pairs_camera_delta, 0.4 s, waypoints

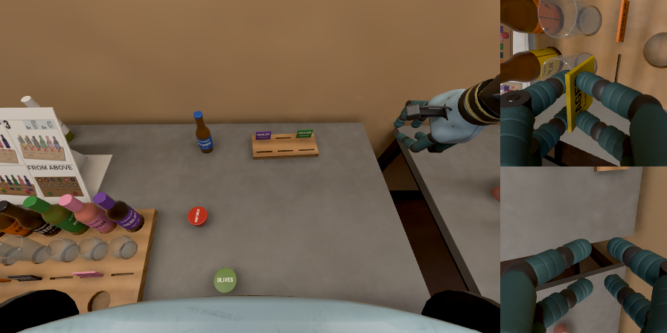R 331 -64 451, 0 17 99, 1 -99 17, 12, tips 19 -1 128, 19 27 131, -19 27 131, -19 0 125. L -701 216 427, 9 13 99, 10 99 -14, 0, tips 19 1 128, 19 -13 134, -19 -14 134, -19 0 127. Base. Head 0 57. Camera 1470, 0 -54 -84

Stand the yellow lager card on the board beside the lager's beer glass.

R: position x=+0 y=+0 z=+0 rotation rx=-0.1 ry=+0.0 rz=+0.0 index index_x=+0 index_y=+0 index_z=+0 middle middle_x=+0 middle_y=+0 middle_z=+0 ring ring_x=+0 ring_y=-1 ring_z=+0 | L: position x=-10 y=+55 z=+70 rotation rx=-0.5 ry=+0.0 rz=+0.0 thumb thumb_x=+0 thumb_y=-6 thumb_z=-3 index index_x=+0 index_y=+12 index_z=-4 middle middle_x=+0 middle_y=+12 middle_z=-4 ring ring_x=+0 ring_y=-9 ring_z=-5 | base forward=+0 left=+0 turn_left=+0.0 | head pan=+0.1 tilt=+0.0
